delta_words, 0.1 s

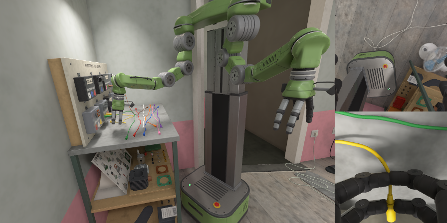R -323 298 835, -22 97 -4, 26 1 -97, 0, tips 18 -6 129, 18 3 130, -18 9 129, -18 -11 129. L 422 216 491, 0 100 0, -86 0 -51, 126, tips 18 74 147, 18 -74 147, -18 -74 147, -18 74 147. Base. Camera 1199, -2 28 96, 100 7 0

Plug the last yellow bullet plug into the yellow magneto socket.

R left 12 down 4 near 5 tipnear 1 cw 7 tipleft 1t500517487i500473477m500475481r500526481 L right 0 B500500500
